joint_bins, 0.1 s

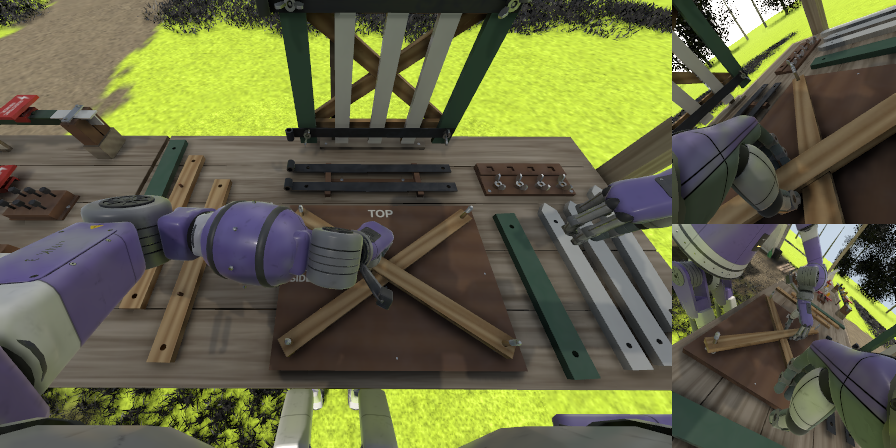R joints 113 98 -98 98 126 -83 -93, 312 -430 992, 0 0 -100, 3 100 0, 20, tips 15 29 125, 24 64 126, 6 65 126, -10 40 66. L joints 75 23 -94 126 18 -77 69, 317 -84 862, -3 -6 -100, -80 60 -1, 30, tips 15 -23 124, 21 -68 126, 4 -68 125, -12 -68 122. Torso joints 463. Base. Head 0 60. Camera 138 0 1333, 50 0 -87, 0 -100 0

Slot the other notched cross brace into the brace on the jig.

128 128 128 128 128 128 128 55 128 128 128 128 128 128 128 128 128 128 128 128 127 128 128 127 127 129 128 40 128 127 128 127 129 127 128 128 128 128 128 128 128 128 128 128 128 128
